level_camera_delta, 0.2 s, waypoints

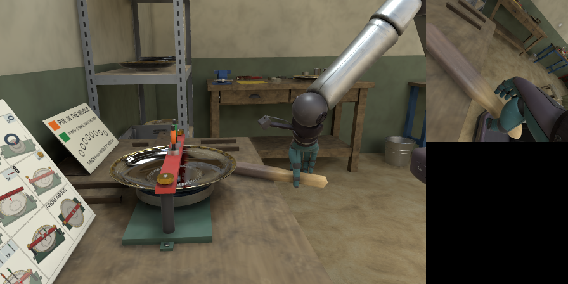R 226 336 792, 0 100 -4, 22 4 98, 59, tips 15 10 124, 21 83 126, 4 84 125, -13 84 122, -28 86 110. Base. Camera 1147, 0 28 96, 100 1 0

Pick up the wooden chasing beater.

R507540512543506489501t500499500i500500500m500501500r500501500l500500500 B501500500
